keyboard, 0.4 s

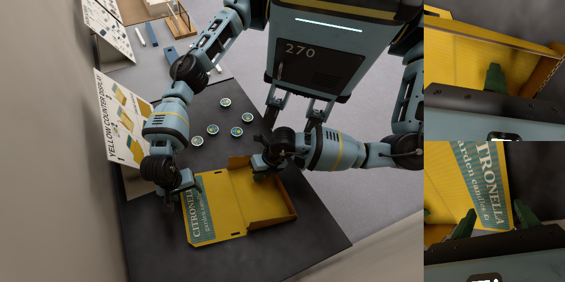R -113 722 291, 24 97 5, -94 25 -23, 75. L 130 756 361, -26 96 -7, 94 27 23, 0. Base. Camera 1551, -4 82 57, 100 4 0

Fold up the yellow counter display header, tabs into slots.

R> d1 f10
